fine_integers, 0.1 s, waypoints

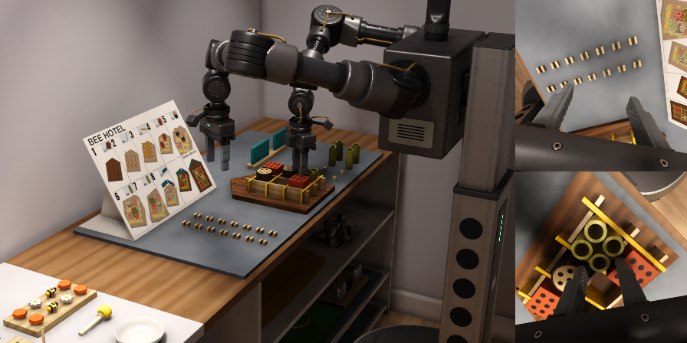R 411 53 853, 0 0 -100, -79 61 0, 36. L 510 361 959, 0 0 -100, 87 -50 0, 68. Base. Camera -487 1998 1681, 44 -82 -36, -88 -47 0
41133,5334,85290,-13928,28156,-57,3582,50989,36147,95878,27186,15701,6,6752,0,0,0

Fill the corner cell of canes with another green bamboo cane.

41140,5313,85389,-13931,28138,-56,4221,50989,36104,95904,27172,15693,0,6751,-1,0,1
